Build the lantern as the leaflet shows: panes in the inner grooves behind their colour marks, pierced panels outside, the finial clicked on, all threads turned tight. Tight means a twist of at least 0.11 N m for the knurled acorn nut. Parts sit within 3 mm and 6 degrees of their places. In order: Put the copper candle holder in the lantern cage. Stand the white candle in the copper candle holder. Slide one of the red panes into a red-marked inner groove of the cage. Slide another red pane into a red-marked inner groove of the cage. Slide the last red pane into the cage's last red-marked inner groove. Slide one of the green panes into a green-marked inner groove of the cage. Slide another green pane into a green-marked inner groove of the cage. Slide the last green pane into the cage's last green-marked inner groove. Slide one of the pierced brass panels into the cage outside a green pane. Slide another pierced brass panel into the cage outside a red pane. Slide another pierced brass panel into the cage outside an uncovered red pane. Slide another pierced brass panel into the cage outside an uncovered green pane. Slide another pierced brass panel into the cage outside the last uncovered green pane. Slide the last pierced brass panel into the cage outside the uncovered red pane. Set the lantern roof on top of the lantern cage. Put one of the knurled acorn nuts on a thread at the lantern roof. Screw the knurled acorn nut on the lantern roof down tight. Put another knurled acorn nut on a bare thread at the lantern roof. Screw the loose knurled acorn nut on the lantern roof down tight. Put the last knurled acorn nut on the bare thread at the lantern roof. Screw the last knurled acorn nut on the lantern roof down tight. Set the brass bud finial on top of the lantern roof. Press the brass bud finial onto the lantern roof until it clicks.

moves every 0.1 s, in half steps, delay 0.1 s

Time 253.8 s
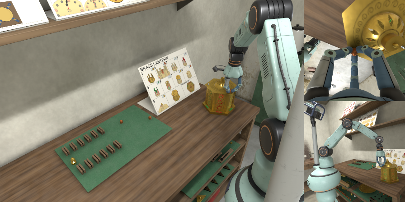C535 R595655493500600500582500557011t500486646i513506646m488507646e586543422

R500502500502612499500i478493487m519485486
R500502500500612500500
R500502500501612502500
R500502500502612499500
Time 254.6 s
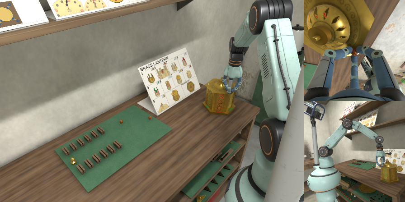C535 R595655493500600500536500407011t500486646i512507646m488507646e586543422

R499500498500514500500t500499500i501501500m499501500
R500500500500456500500t500497500i502502500m497502500
R500500500500408500500t500497500i503503500m497502500
R500500500500388500500
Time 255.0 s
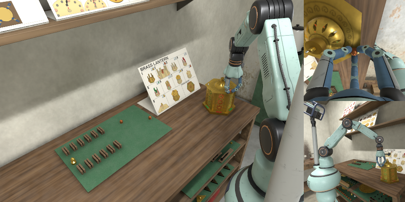C535 R595655493500600500532500405016t500484646i514508647m486508647e586543422

R500500500500386500500m498501500
R500500500500386500500t500499500i502501500
R500500500500386500500t500499500
R500500500500386500500t500499500m499500500
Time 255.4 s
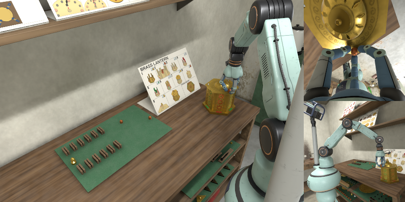C535 R595655493500600500593500463021t500482646i516510647m484510647e586543421

R500500500500386500500t500499500
R500500500500386500500
R500500500500386500500
R500500500500384500500
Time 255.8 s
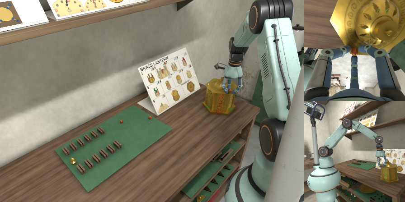C535 R595655493500600500589500546023t500481646i517510647m483510647e586543421

R500500500498386501500
R500500500497386499500
R501500502500386500500
R500500500500386500500
